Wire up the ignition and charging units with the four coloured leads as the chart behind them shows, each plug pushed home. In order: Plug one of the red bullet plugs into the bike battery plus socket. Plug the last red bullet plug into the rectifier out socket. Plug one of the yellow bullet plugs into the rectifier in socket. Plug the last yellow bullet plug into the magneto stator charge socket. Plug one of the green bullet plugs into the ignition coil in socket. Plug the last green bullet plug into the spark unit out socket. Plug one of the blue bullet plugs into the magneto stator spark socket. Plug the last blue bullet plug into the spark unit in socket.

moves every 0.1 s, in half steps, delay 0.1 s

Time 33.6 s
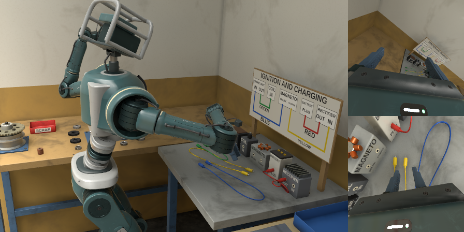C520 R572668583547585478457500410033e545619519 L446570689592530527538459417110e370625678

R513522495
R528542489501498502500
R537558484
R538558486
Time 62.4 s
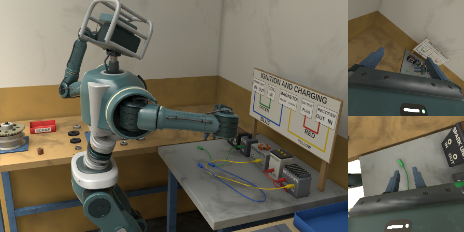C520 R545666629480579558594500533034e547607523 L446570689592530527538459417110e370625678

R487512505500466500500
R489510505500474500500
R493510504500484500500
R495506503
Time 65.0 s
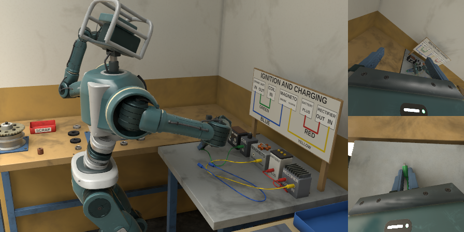C520 R537684640461579548578500563013e543623542 L446570689592530527538459417110e370625678

R500470500
R504454501500508500500
R506454500500522500500
R509462502500532500500e512460476
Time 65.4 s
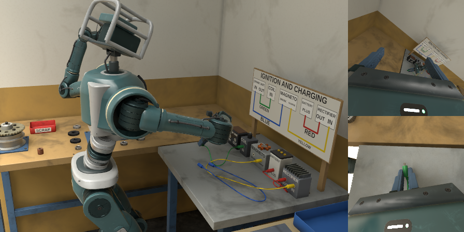C520 R538678640463579549580500560012e544620541 L446570689592530527538459417110e370625678

R511466503500538500500
R513470503500540500500
R515474500500538500500
R516476500501538502500
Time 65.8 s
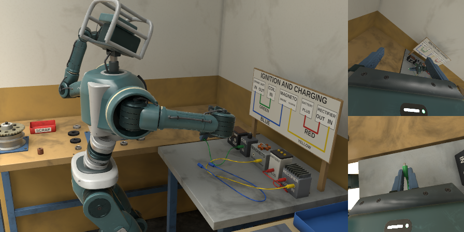C520 R540672640476579557592500539012e546612536 L446570689592530527538459417110e370625678

R517480502501540502500
R517486502500540500500
R519488501500540500500
R519492501500540500500
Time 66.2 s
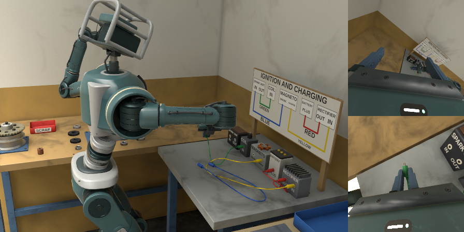C520 R544667641495579562600500508012e547603534 L446570689592530527538459417110e370625678

R519496501500540500500
R520500499500540500500
R522502498500540500500
R522504498500542500500
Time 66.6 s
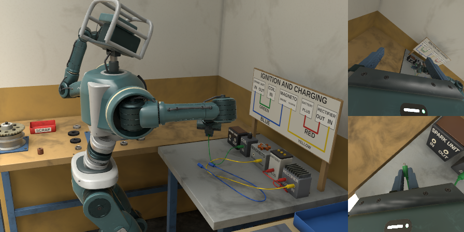C520 R548666641513578561598500480012e547598536 L446570689592530527538459417110e370625678

R522508498501542502500
R522510498501540502500
R524510498500540500500e497510521
R524512498500540500500e497508530
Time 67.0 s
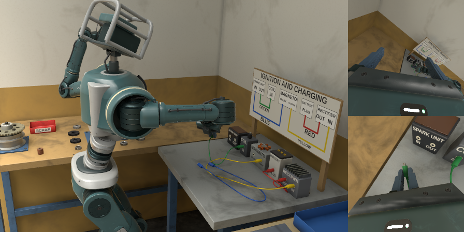C520 R553668640529578555588500453012e546601538 L446570689592530527538459417110e370625678

R525514500500540500500
R525514500498540501500
R525514500500540500500
R524514498500540500500
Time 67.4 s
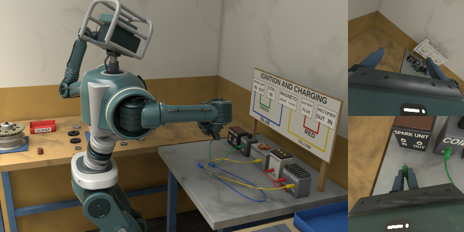C520 R558671640544579544571500429012e545603544 L446570689592530527538459417110e370625678

R524514498500538500500
R525510500500538500500
R525510502500538500500
R525506502500532500500
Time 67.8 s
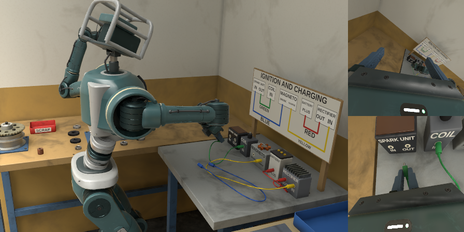C520 R563673640554579530548500412012e543607551 L446570689592530527538459417110e370625678

R521506503500524500500
R519502503500514500500
R516500504
R511500503
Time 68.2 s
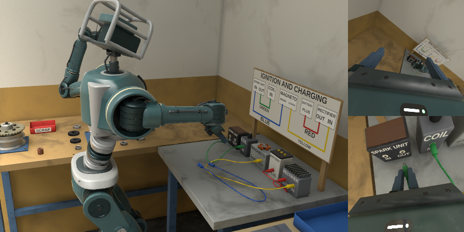C520 R567674641558579522535500406012e541609557 L446570689592530527538459417110e370625678

R505500503500500500500
hold
hold
hold
R509500504499500502500
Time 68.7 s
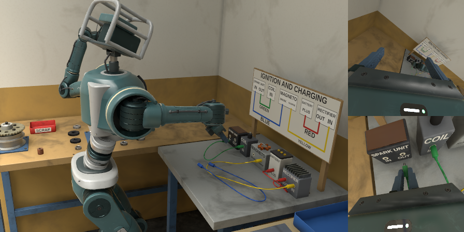C520 R568674641558579521534500406012e541609557 L446570689592530527538459417110e370625678

R520498507
R523498509499500502500
R520500507499500502500
R520500507
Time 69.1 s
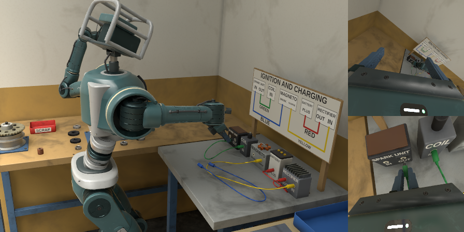C520 R572674643557580521534500406012e540610558 L446570689592530527538459417110e370625678

R521500509
R523500509
R525500508
R527500509
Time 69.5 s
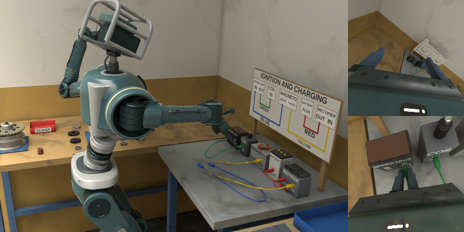C520 R575674644556581520534499406013e539610560 L445570688592529527538459417110e370625678

R529500509
R531500508
R529500507
R515500502
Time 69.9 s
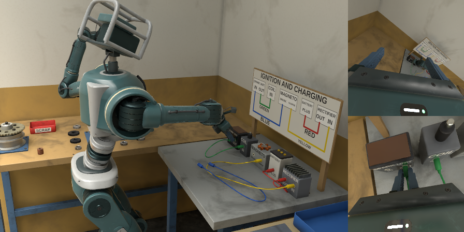C520 R577674645554582519534499406013e538611562 L445570688592529527538459417110e370625678

R508498500
R506498500
hold
hold
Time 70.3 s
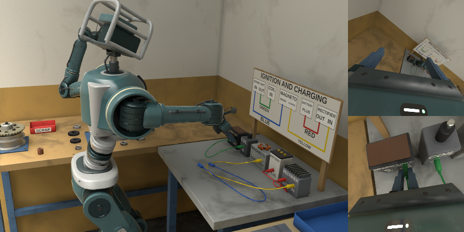C520 R577674645555581520534500406012e539610561 L446570689592530527538459417110e370625678

R506498500501500498521
R504496501
hold
R498496499
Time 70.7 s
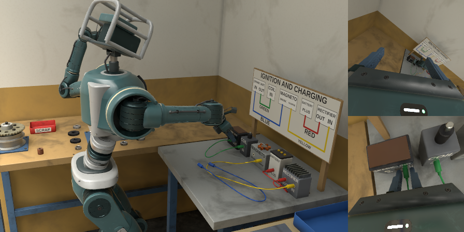C520 R577674645556580520534500406027e539610561 L446570689592530527538459417110e370625678

R490490494e504486493
R482480488
R473470476500494500500
R470464464500488500500
